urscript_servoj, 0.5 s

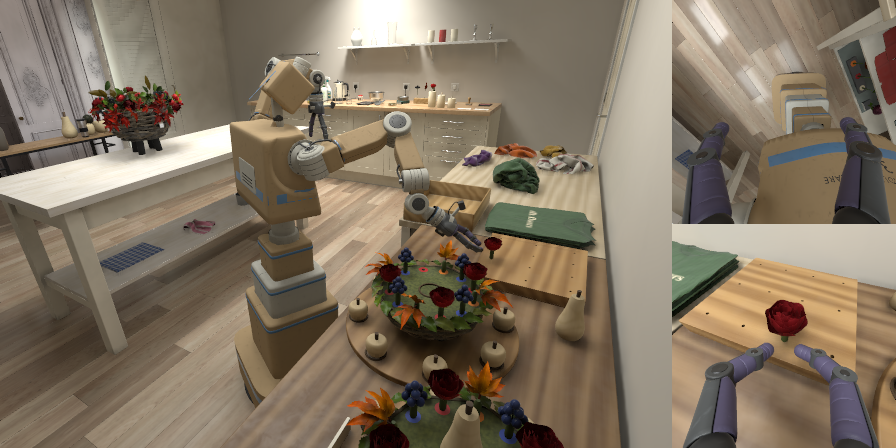R joints 112 7 124 115 33 -51 -69, 407 -640 79, 62 -55 -56, -66 -75 0, 23, tips 0 -20 146, 0 20 147. L joints 153 17 -93 110 -81 60 -84, 250 131 315, 0 0 -100, 0 -100 0, 126, tips 0 75 146, 0 -74 147. Torso joints 434. Base. Camera -472 -1350 648, 43 80 -42, 87 -49 -4
servoj([1.9467, 0.1260, 2.1566, 2.0142, 0.5674, -0.8855, -1.1991]) # right
rq_move(208) # right
set_thumb([0.000, -0.020, 0.146]) # right
set_index([0.000, 0.020, 0.147]) # right
servoj([2.6784, 0.2963, -1.6239, 1.9230, -1.4220, 1.0445, -1.4577]) # left
rq_move(0) # left
set_thumb([0.000, 0.075, 0.146]) # left
set_index([0.000, -0.074, 0.147]) # left
set_torso([0.434])
set_base([0.000, 0.000, 0.0000])

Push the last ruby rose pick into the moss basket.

servoj([1.8974, 0.1572, 2.1878, 1.8813, 0.4777, -0.8299, -1.0980]) # right
rq_move(212) # right
set_thumb([0.000, -0.017, 0.146]) # right
set_index([0.000, 0.017, 0.147]) # right
servoj([2.6779, 0.2945, -1.6247, 1.9215, -1.4221, 1.0443, -1.4583]) # left
set_base([0.000, 0.000, 0.0001])
